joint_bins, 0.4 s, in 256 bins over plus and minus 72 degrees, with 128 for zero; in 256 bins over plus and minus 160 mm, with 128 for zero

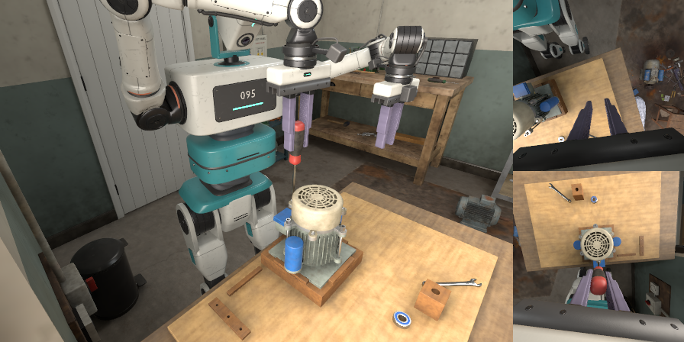R joints 148 9 -120 94 -32 78 65, 369 -17 337, 0 0 -100, -6 -100 0, 29. L joints 120 61 -100 110 110 -101 50, 400 289 270, 0 0 -100, 0 100 0, 30. Torso joints 389. Base. Camera 808 -420 597, -73 49 -49, 57 82 -2

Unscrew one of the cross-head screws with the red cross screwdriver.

130 128 126 129 130 127 208 1 128 128 128 128 128 128 128 59 128 128 128 128
